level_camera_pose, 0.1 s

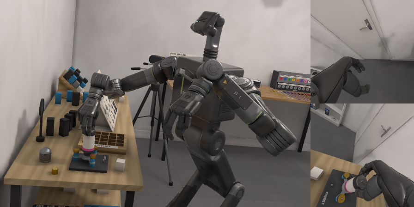R -207 532 1322, 0 100 1, -23 1 -97, 39, tips 14 16 124, 24 70 125, 7 70 125, -10 43 56, -22 42 51. L 114 360 967, -1 100 0, 67 0 74, 45, tips 15 -17 124, 24 -76 125, 6 -77 125, -10 -40 66, -21 -39 59. Base. Camera 690, 4 27 96, 99 -14 0
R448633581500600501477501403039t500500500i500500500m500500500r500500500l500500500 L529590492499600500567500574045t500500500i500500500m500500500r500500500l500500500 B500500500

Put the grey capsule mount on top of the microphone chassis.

R448633581500600501436501423024t503524495i499490498m500488496r500499500l501499500 Lm500499500r500500499l501500500
